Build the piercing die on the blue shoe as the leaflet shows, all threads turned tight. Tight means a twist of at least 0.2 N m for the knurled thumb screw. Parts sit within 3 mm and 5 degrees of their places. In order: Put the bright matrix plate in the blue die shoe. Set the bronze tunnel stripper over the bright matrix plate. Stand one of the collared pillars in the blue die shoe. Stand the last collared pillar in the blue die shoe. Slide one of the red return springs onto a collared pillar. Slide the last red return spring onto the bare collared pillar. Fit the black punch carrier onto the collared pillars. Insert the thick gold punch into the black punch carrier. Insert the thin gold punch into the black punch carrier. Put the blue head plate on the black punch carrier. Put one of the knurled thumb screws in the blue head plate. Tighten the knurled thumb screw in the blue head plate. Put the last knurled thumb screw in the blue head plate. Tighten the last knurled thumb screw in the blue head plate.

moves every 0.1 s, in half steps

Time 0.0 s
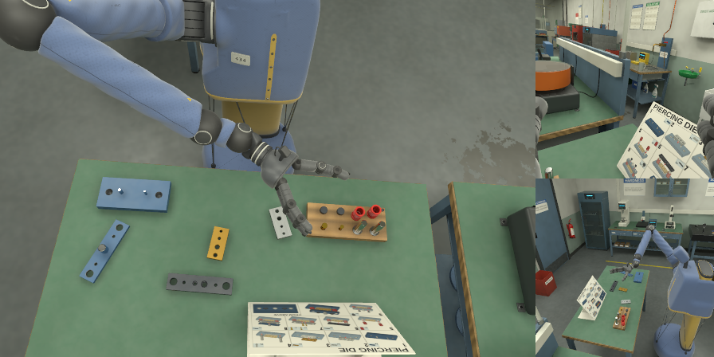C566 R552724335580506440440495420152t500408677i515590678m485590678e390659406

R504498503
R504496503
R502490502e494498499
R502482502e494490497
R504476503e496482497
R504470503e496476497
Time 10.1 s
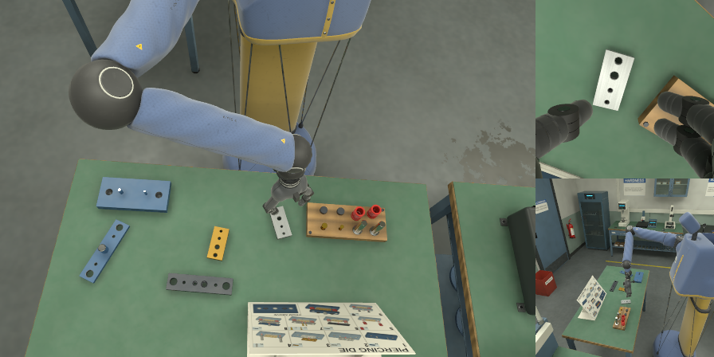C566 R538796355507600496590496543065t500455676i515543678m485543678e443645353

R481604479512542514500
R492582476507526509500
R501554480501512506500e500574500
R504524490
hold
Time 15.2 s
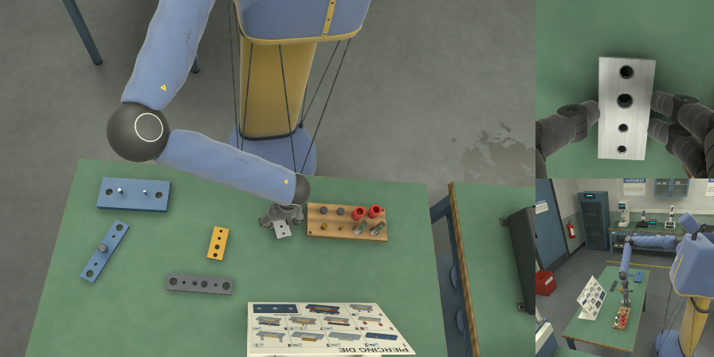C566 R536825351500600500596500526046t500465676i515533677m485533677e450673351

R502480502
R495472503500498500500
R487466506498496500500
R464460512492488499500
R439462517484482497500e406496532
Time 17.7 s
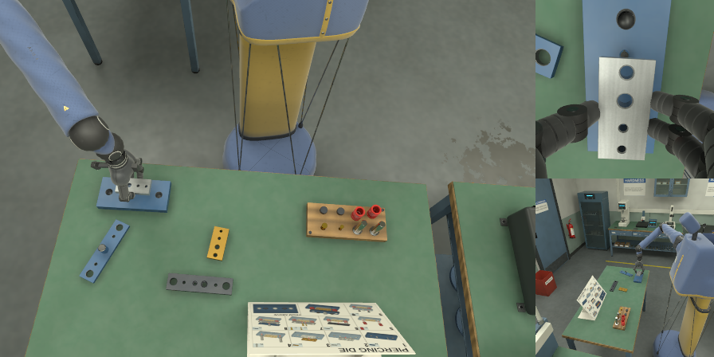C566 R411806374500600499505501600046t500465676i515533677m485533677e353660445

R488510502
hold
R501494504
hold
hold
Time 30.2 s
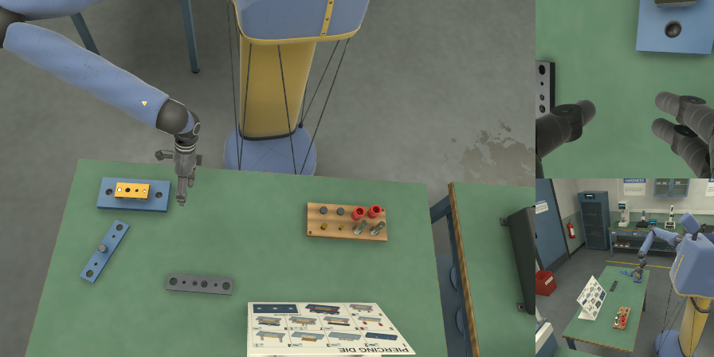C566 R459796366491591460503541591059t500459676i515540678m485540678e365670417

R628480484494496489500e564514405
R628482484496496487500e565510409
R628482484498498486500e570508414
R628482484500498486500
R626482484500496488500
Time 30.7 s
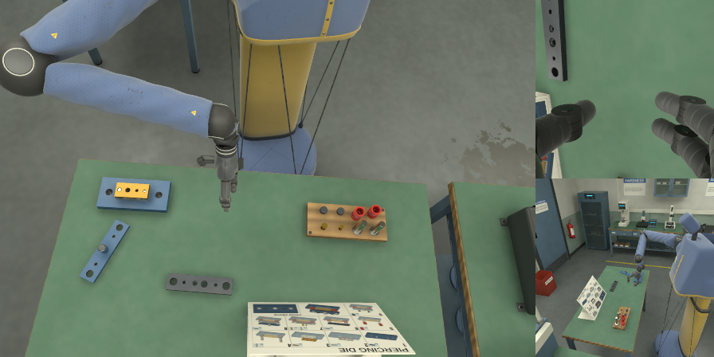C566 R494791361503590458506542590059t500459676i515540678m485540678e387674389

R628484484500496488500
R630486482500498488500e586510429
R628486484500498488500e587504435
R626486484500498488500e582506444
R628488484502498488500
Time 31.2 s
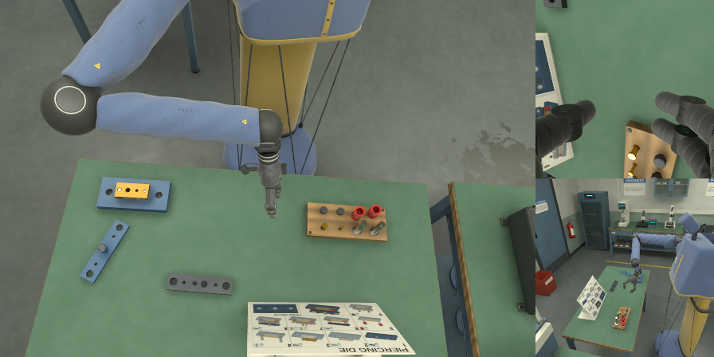C566 R530788355514590458509541591059t500459676i515540678m485540678e414676367

R628490482502496490500
R628490484502496490500e587516461
R626490484506498491500e591506464
R628492482514498498500e608500460
R629494480523498506500e619502462
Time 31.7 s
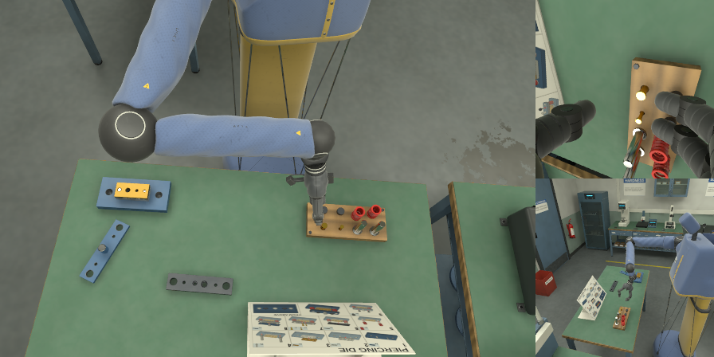C566 R566787350519592467508532594059t500459676i515540678m485540678e445678354

R625496479531500511500e628510470
R617500480534500517500
R610502483531500519500
R603504486527500519500
R589510488522500516500e634494497
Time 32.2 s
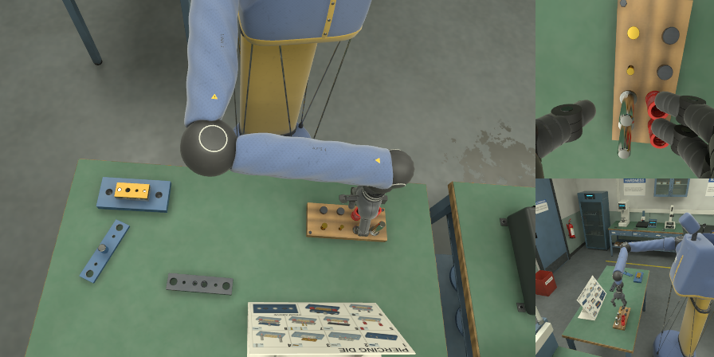C566 R596789345504600496505504600059t500459676i515540678m485540678e485678347

R564518492513500510500e603480500
R539518496505500505500e562482502
R516508501e524494502
Re502500500
hold
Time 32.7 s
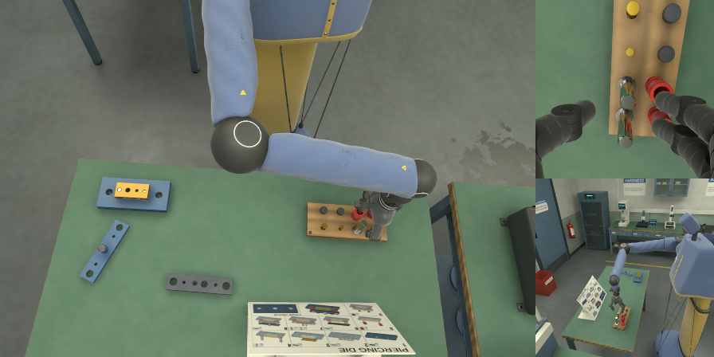C566 R603792344500600500505500600059t500459676i515540678m485540678e500675347

hold
R504516503t500507500i500493500m500493500e512492500
R505532505t500511500i500488500m500488500e518488501
R503538505t500511500i500488500m500488500e514504502
R500538502t500511500i500488500m500488500e508520503
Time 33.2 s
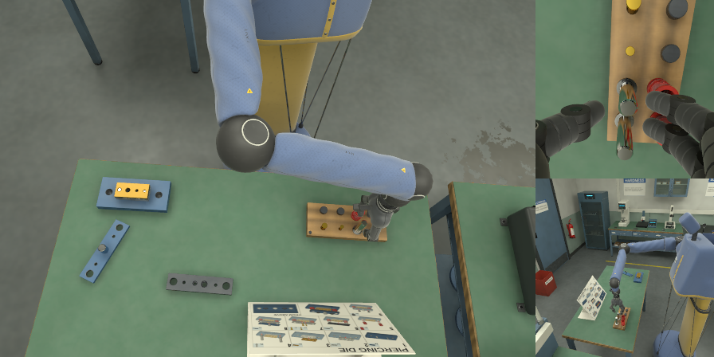C566 R604799344500600500505500600037t500469676i515529678m485529678e503673347

R500536502t500511500i500488500m500488500e506526503
R500530502t500511500i500488500m500488500
R502516502t500511500i500489500m500489500
Rt500506498i500495498m500495498
Rt500512494i500491495m500490495
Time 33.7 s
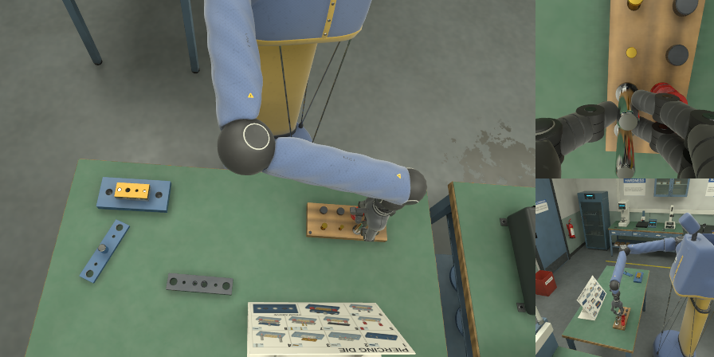C566 R603805344500600500505500600012t500482676i515516677m485517678e503677348

Ri500492496
Rt500512495i500492497m500490496
R502496502t500513494i500491497m500489496
R502492502t500515494i500489497m500487496
R502472502
R500450502m500487495
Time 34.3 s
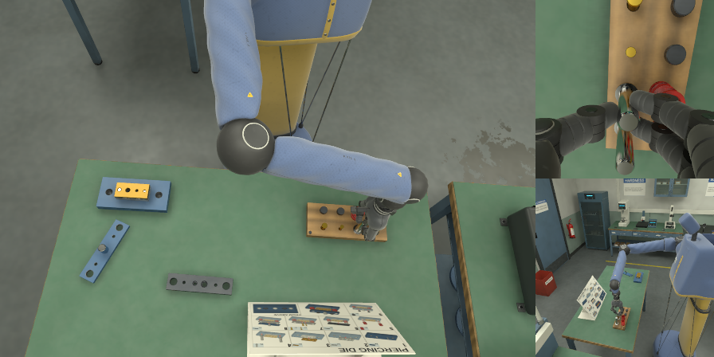C566 R603801344500600500505500600009t500483675i515514677m485516677e503677348

R491444493498500500500t500517492i500488495m500485494
R474450486496500499500t500519492i500487495m500484494
R440452484489500492500t500520491i500486494m500483493
R410454492478500486500t500521490i500485493m500482492e371460494
R392460501470500483500t500520491i500485494m500482493e358456502
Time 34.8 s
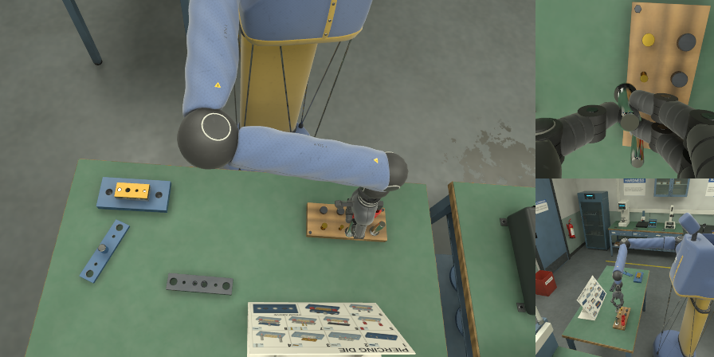C566 R588789340508599487506512599008t500484675i515514677m485516678e484667346

R389466509467500481500t500518491i500486494m500483493e347464510
R388470517466500483500e349484521
R383472520468500487500e350496529
R381472520475502492500t500517492i500487495e361492537
R380474517484502499500e374486539
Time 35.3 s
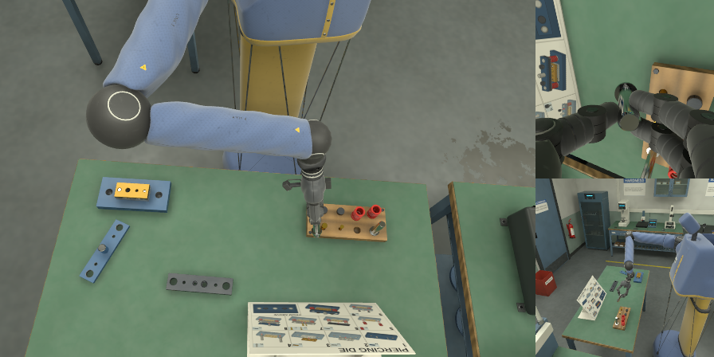C566 R555781343519590460510539592008t500484675i515514677m485516678e445660352

R379476519491502507500e388484541
R379476519494502509500e393478546
R379478521498502512500e399476549
R377482523500502512500e396480554
R379480521500502512500m500484493e397480561
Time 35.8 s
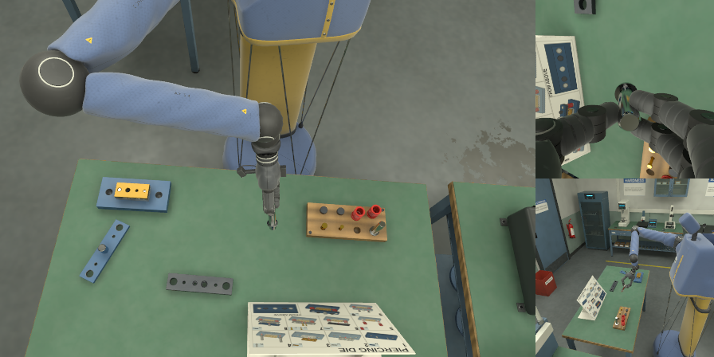C566 R524776348512589456508543590008t500484675i515514677m485516678e416654365

R379484523500504512500i500488495e398486567
R381484524500504512500e400492571
R381486524500502514500e402492580
R379486523502502514500e401494590
R379488523504504515500e406496594
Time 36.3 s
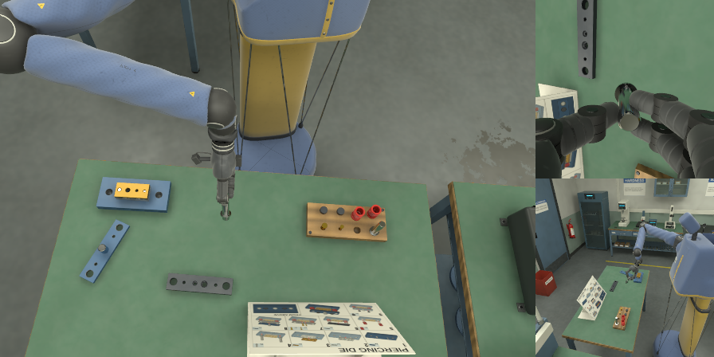C566 R486773354500590457505543590008t500484675i515514677m485516678e389651386

R379488525504504513500e404500604
R381490526506504513500e409506611
R379494525506504513500e414514618
R379496525502502512500e417514627
R380500528500502514500
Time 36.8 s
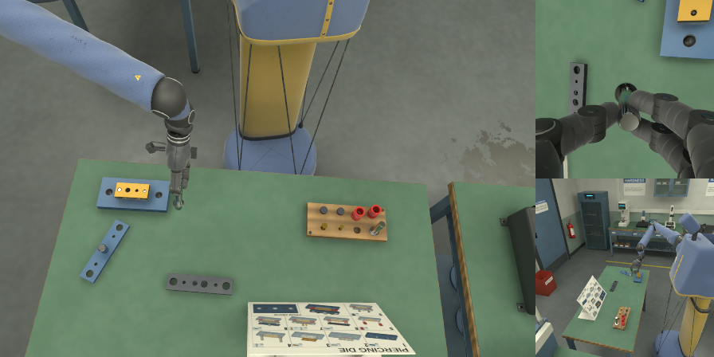C566 R451772361489591461502540592008t500484675i515514677m485516678e365653417

R379498525498504514500
R381504526504504511500
R381506526513502506500
R379510523524502500500
R381516524533502493500
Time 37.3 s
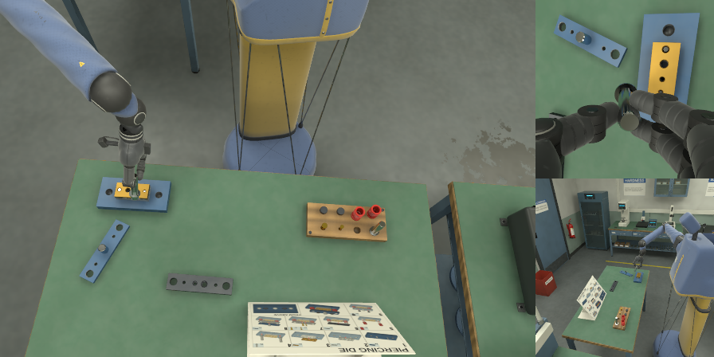C566 R417776368485595474502527596008t500484675i515514677m485516678e351661452

R379526521537500486500
R385536520535500481500
R398548520527500482500e497512534
R418562517518500489500e500510514
R447562512509500495500
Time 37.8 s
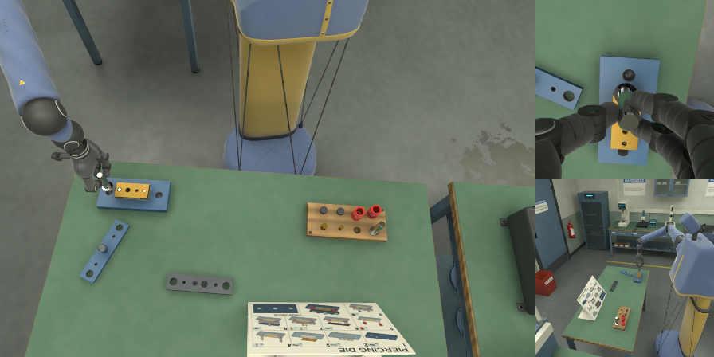C566 R389791373500600499504501600008t500484675i515514677m485516678e348664466

R477552506502502498500
R495532505
hold
hold
hold
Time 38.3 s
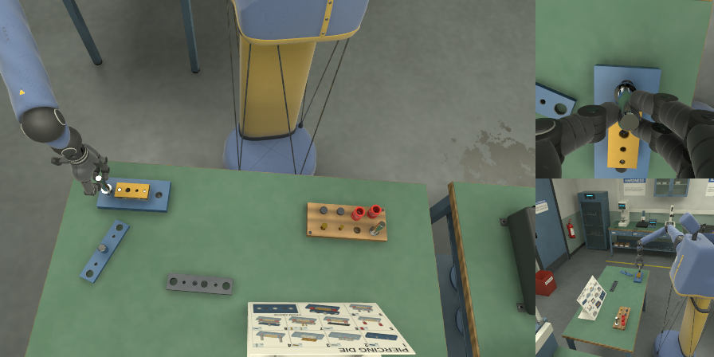C566 R387797374500600500505500600008t500484675i515514677m485516678e348664464

R502498502504500501500
R500500500506500501500
R500498498506500501500
R502498500506500501500
R502500500
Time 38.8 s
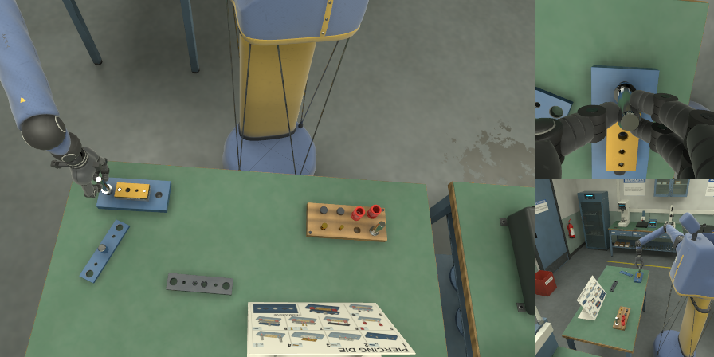C566 R387798373500600505505495600008t500484675i515514677m485516678e349663459

R502504502
R501506504
R501508504
R502512502
R504514501
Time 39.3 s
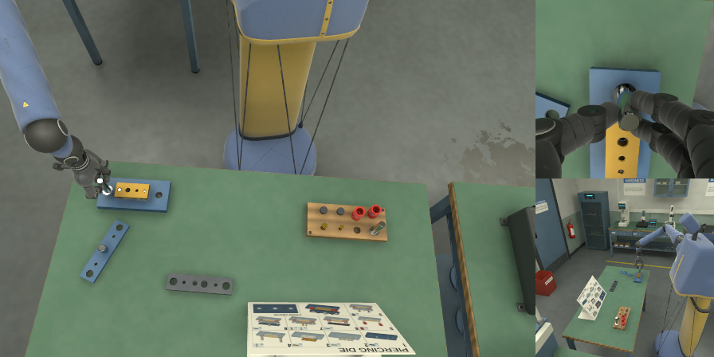C566 R387802373500600505505495600008t500484675i515514677m485516678e350663457

R504510503
R502506502
hold
hold
hold
